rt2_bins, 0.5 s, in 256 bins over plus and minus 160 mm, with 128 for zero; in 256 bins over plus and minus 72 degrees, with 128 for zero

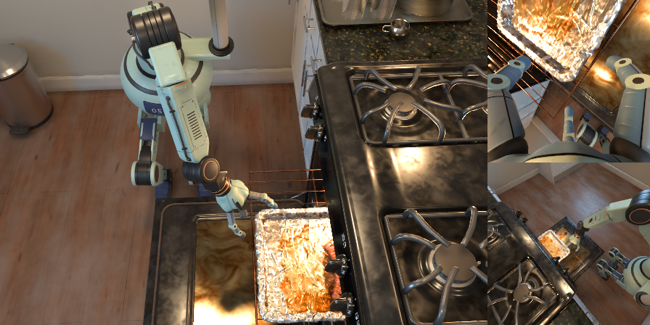R 491 292 320, 3 52 -85, -4 -85 -52, 124, tips 0 -70 147, 61 35 147, -61 35 147. Camera 1168 268 1467, -60 0 -80, 3 100 -2

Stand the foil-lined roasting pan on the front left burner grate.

0 127 127 115 128 128 128 31 128 128 128 128 128 128 128 128 128
